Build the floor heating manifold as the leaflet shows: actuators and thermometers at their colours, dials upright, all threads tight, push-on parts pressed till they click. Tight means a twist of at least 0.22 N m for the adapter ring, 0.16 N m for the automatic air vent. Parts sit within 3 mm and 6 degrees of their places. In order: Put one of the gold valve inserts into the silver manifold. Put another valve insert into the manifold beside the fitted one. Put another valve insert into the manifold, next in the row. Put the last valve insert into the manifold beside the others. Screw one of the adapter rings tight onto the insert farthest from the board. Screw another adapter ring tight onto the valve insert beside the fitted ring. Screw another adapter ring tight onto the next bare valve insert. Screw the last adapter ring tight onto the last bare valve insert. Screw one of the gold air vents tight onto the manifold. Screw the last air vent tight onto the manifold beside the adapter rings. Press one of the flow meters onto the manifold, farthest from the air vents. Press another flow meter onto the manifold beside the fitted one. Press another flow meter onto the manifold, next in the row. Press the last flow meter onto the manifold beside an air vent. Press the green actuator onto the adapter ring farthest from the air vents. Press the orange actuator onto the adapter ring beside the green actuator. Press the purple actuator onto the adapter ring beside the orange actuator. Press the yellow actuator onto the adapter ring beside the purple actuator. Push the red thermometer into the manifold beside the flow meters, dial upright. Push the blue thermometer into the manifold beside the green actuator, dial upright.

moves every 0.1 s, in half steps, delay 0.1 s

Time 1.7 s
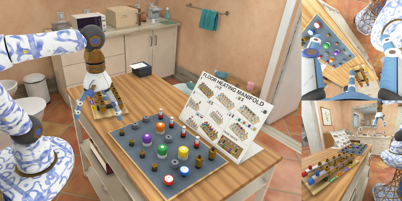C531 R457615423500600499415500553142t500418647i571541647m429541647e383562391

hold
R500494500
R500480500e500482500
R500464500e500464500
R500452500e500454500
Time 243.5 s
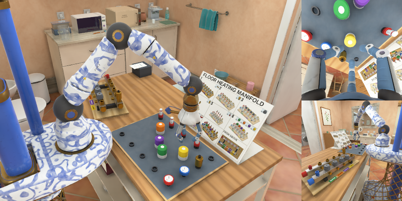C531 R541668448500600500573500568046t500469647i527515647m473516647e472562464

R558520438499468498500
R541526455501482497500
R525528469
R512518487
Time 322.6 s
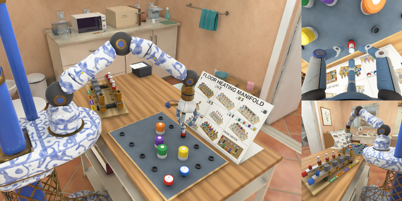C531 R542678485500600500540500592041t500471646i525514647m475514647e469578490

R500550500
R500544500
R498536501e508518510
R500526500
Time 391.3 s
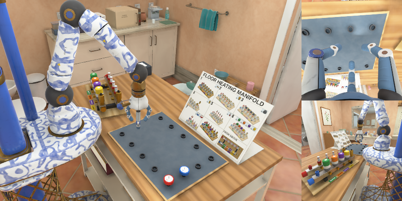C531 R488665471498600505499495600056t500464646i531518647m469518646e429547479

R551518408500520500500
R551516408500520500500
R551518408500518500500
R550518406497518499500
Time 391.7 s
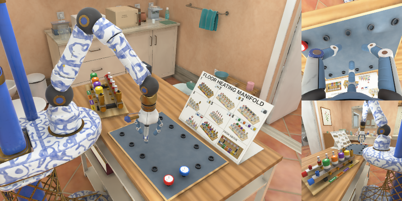C531 R498669451497600506513494599056t500464646i531518647m469518646e443552477

R549518407498520501500
R547518408500520500500
R549518407500520500500e561550462
R549520407500518500500e557554459
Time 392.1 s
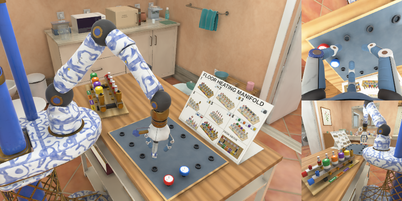C531 R508673431497600506527495596056t500464646i531518647m469518646e457561470

R546524417499516498500e550554456
R538528426499512498500
R528530445499506498500
R519530465
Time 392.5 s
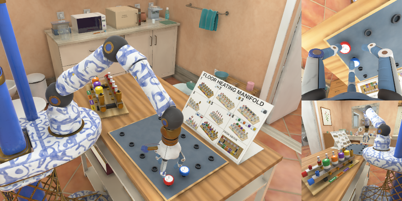C531 R517678414497600507537495593056t500464646i531518647m469518646e468573460

R510520486
hold
hold
hold
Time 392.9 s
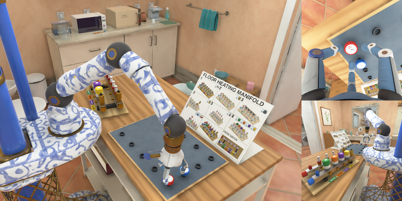C531 R518682411498600507537495593056t500464646i531518647m469518646e471578457

hold
R498506501
R496516500
R496524500
R498526501
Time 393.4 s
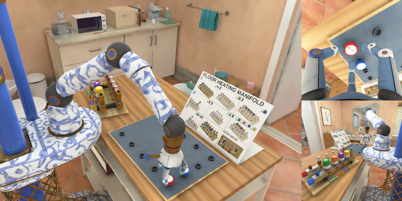C531 R518683411498600507537495593056t500464646i531518647m469518646e471578456

R500524500
R500518500
R502510499
hold
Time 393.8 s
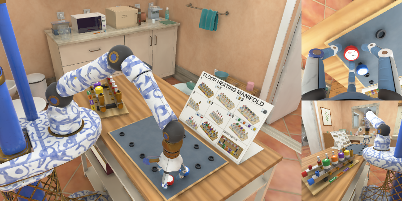C531 R518688411498600507537495593056t500464646i531518647m469518646e473580455

R500500500
Rt500502500i497499500m502499500
Rt500505500i495498500m504498500
hold
Rt500505500i496497500m504498500
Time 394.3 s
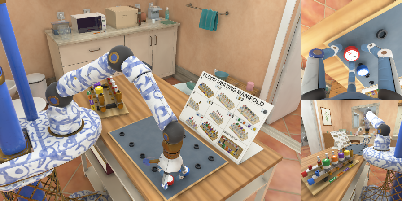C531 R518689410498600507537495593052t500466646i529517647m470517646e473580455

Rt500505500i496497500m504498500
Ri496497500m504498500
Rt500504500i496498500m504498500
Rt500505500i495498500m504498500
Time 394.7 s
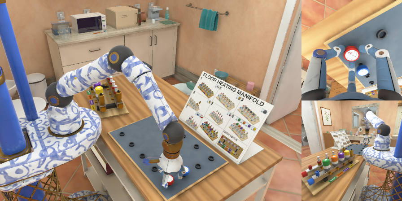C531 R518689410498600507537495593041t500472646i525514647m475515646e473580455

Rt500501500i498499500m501499500
Rt500505498i492495497m507496497
Rt500510496i486492493m513492494
Rt500513494i483490491m517490492
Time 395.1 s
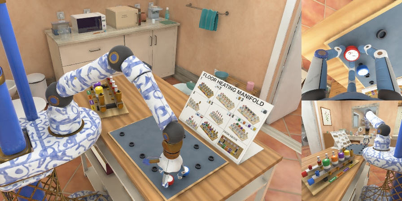C531 R518689410498600507537495593038t500473647i523513647m476514647e473580455

Rt500512495i484491492
Rt500508497i490494496m511494496
hold
hold
R500482500
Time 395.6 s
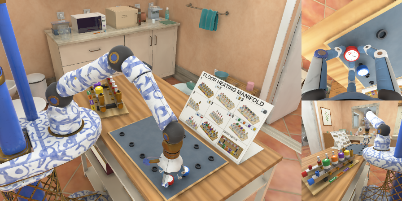C531 R518689410498600507537495593036t500474646i522513646m476514646e473580455

R499466503
R497452510
R494446519500502500500
R489444540e475460537
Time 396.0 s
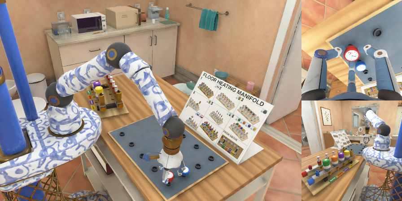C531 R518683411498600507537495593037t500474646i522513646m476514646e471577457

R483448562501502502500
R478458583501504502500t500509497i489494495m512494495
R473466593t500510496i487493494m514493494
R471474600501502502500t500511495i485492493m516492493
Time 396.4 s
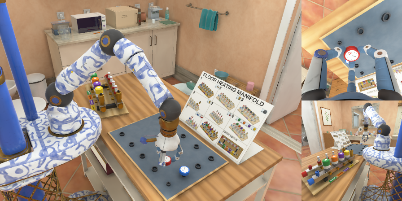C531 R515672423499600507539495592036t500474646i522513646m476514646e464567466

R470482603501504502500t500512495i485491493
R470486603e453470552
R468488604501504502500
R466490604
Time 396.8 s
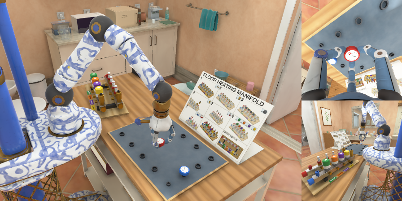C531 R509668445499600506541495591036t500475646i522512646m476514646e453559477

R465490601501502502500
R462488599501504502500
R462488599
R459488601501502502500
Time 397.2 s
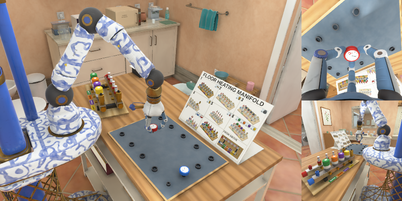C531 R502665467499600506544495590036t500475646i522512646m477514646e442553484

R458490599501504502500e453484524
R457490597501504502500
R456488600
R457488597501502502500
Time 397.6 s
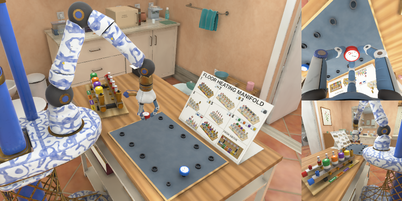C531 R494663489499600506546495588036t500475646i522512646m477514646e431549489

R455490598501504502500
R455490598
R453488597502504499500
R452488595502504499500
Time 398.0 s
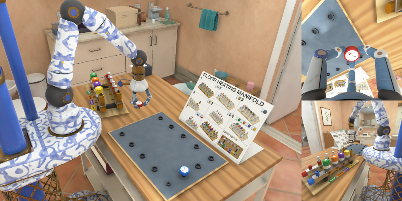C531 R485661510499600506548496587036t500475646i522512646m477514646e424547491

R452488595501504502500
R453490597
R452490595501504502500e477506530
R450488594
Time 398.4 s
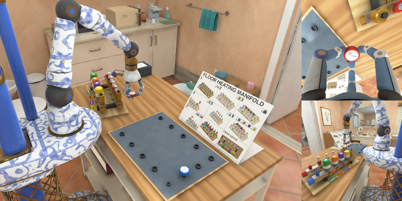C531 R475659531499600506551496586036t500475646i522512646m477514646e419547495

R450488595503502501500i484492493m516491493
R452490595502504499500
R450490594
R448490594501504502500
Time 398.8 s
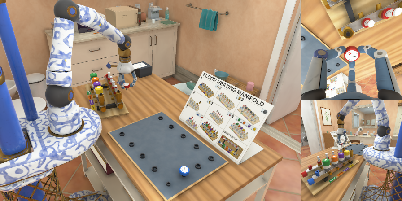C531 R465657551499600506553495585036t500475646i522513646m476514646e414549502

R450490594
R451490593503504501500
R450490594e477524547
R447490592502502499500
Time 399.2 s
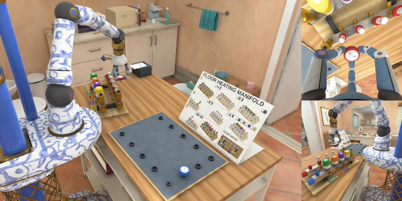C531 R455654572499600506556496583036t500475646i522513646m476514646e411553511

R448490594500504500500
R450490594
R450490594503504501500
R449494592503504501500
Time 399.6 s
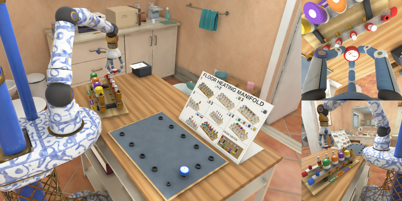C531 R444652592500600505557496582036t500475646i522513646m476514646e407561522

R451500591
R452510588502502499500
R455522581502504499500
R465536566
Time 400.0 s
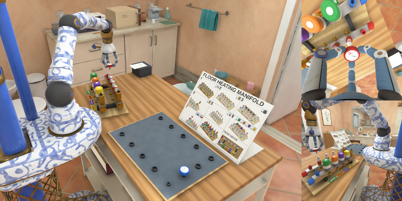C531 R433652612500600505559496580036t500475646i522513646m476514646e405572534

R474546550
R486550531503500501500
R493546515
R500528504
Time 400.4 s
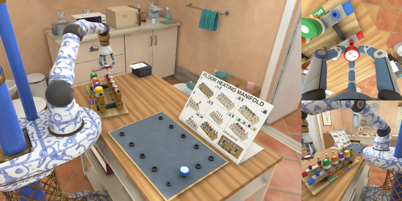C531 R427661623500600505560496580036t500475646i522513646m476514646e404584543

Re494504502
hold
hold
R500506500
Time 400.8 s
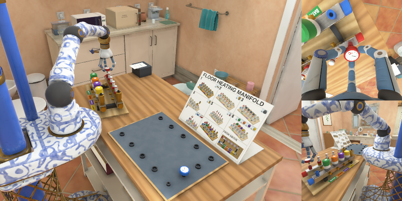C531 R427665624500600506560495580036t500475646i522513646m476514646e404586544

R499514498502498499500
R499522498
R499522498
R500516500
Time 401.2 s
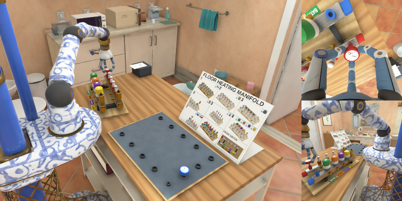C531 R427668624500600507560494580036t500475646i522513646m476514646e403586544

hold
hold
hold
R500506500t500515494i480489490m522489490
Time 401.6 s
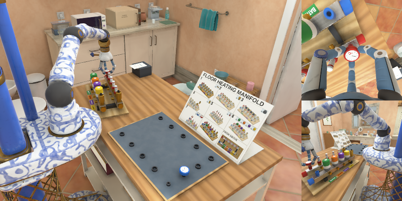C531 R427670624500600507560494580036t500475646i522513646m476514646e403587544

R500512500t500516494i478488489m523488489
R500514500t500516493
R500514500i478488488
R500518500
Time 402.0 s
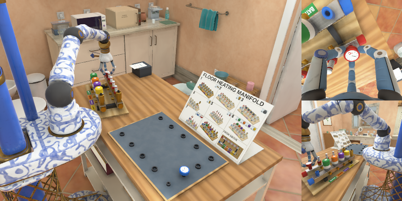C531 R427672624500600507559494580035t500475646i522513646m477514646e403587544

R500520500
R500520500
R500524500
R500526500t500516493m522487489
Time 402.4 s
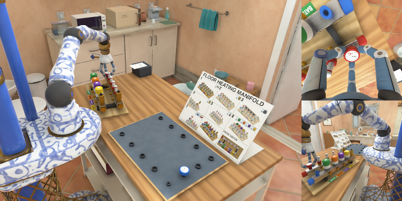C531 R427674624500600508559494580035t500475645i522512645m477514645e403588545

R498526501
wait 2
R500516500
R500508500
R500500500
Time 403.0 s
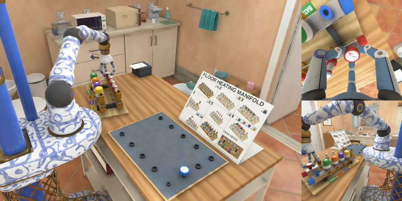C531 R427674624500600508559494580035t500475645i522512645m477514645e403588545

R500492500
R500492500
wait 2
Rt500509497i489494496m511494496
Rt500501500i499500500m501500500
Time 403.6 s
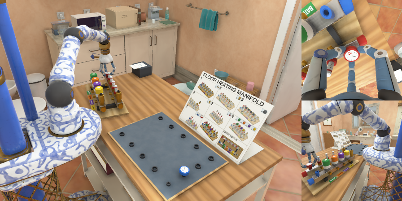C531 R427674624500600507559494580036t500474645i522512645m476513645e404588545

Rt500499500i501500500m499500500
Rt500499500i501501500m499501500
Rt500498499i501501499m499501499
Rt500498499i502501499m499501499
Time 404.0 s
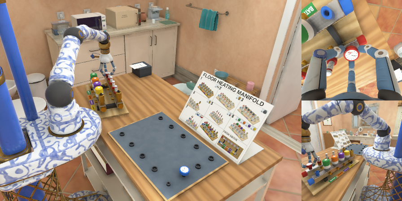C531 R427673624500600507559494580040t500472646i523513646m474514646e404588545

Rt500495500i505503500m496503500
Rt500495501i505503501
Ri504503501m497502501
Rt500498501
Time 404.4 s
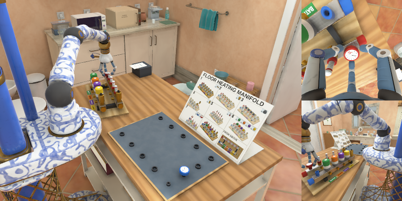C531 R427673624500600507559494580049t500467646i528516646m471517646e404588545

Ri502501500
Rt500499500
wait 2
R501470497
R502442495500498500500t500498500i501501500m499501500
R511428485500496500500
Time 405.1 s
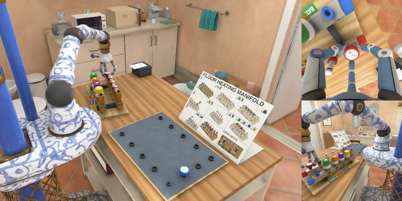C531 R427671624500600507559494580053t500466646i530517646m470517646e404587544

R522430473t500499500
R536440454498496501500
R546454440497494499500e504446460
R556472428497494499500
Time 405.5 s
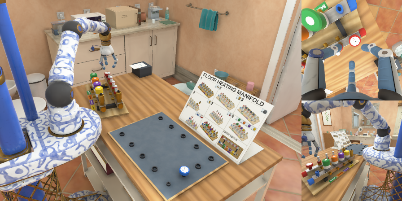C531 R430658620500600507558494581056t500464647i531518646m469518646e405577538

R562486419497494499500
R568500413497494499500
R568506413497494499500
R565510412497494499500
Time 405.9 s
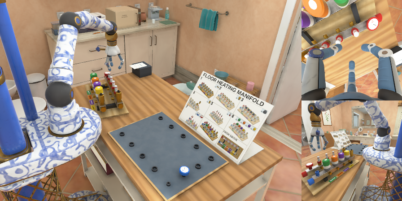C531 R444653601500600506554495584056t500464647i531518646m469518646e408566528

R564512410498494501500
R564514408498494501500
R562514409497494499500e516478464
R559512407497494499500e515480467
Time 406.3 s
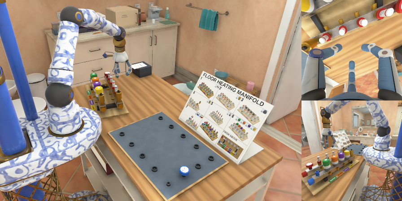C531 R458656581499600506550495587056t500464647i531518646m469518646e414558518

R559512405497494499500
R559512405497494499500
R557512406497494499500
R556514404497494499500
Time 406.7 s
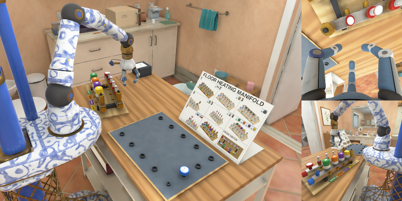C531 R470659561500600505546496589056t500464647i531518646m469518646e418554511

R555514402
R553512403499496498500
R553512403497494499500
R553512401497494499500
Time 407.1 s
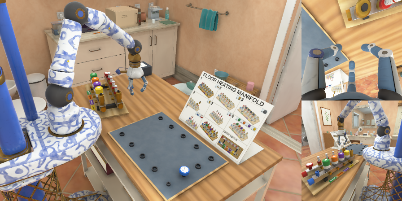C531 R481662540500600505542496591056t500464647i531518646m469518646e423552503

R553514401497494499500e525502482
R551512402497494499500e529504485
R549514403497494499500e532504484
R551514402499494498500e538506482
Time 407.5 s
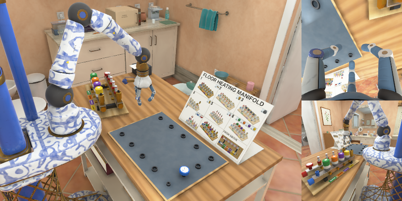C531 R492664519500600503538497593056t500464647i531518646m469518646e430552499

R550514400499494498500
R548512401497494499500
R548512401497494499500
R548514401497494499500
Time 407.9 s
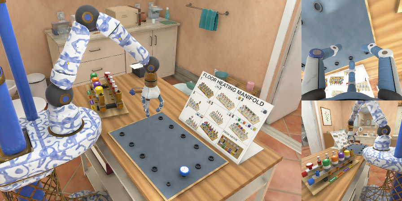C531 R501667500500600503534497594056t500464647i531518646m469518646e438554494

R550512400497494499500
R548512399
R546514400499496498500
R546514400499494498500e550528468
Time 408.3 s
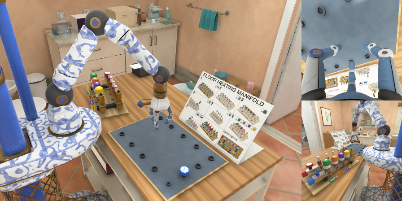C531 R512670475499600502529498596056t500464647i531518646m469518646e449558488

R548514399497492499500
R548512399497494499500
R545512398499494498500
R545514398499494498500
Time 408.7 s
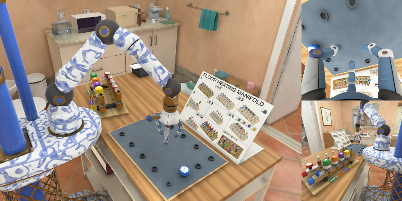C531 R521673454499600501525499597056t500464647i531518646m469518646e460564480

R546516400
R544520407499496496500
R538524418
R527528436
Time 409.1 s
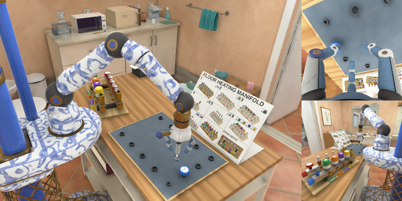C531 R530677432499600501521499598056t500464647i531518646m469518646e469574467

R519530461e523536481
R510520481
hold
hold
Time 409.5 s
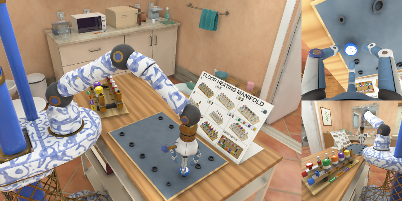C531 R535682422500600501520499598056t500464647i531518646m469518646e474581462

hold
hold
hold
R503508501
R503516501498500501500
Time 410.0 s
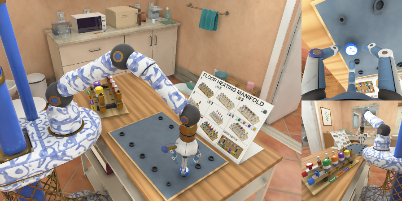C531 R534682422500600500520500598056t500464647i531518646m469518646e474581462

R503522501
R500522500
R500520500
R500518500
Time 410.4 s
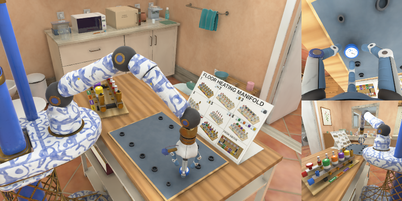C531 R535686422500600500520500598056t500464647i531518646m469518646e476583462

hold
hold
hold
R500500500t500505500i496498500m504497500
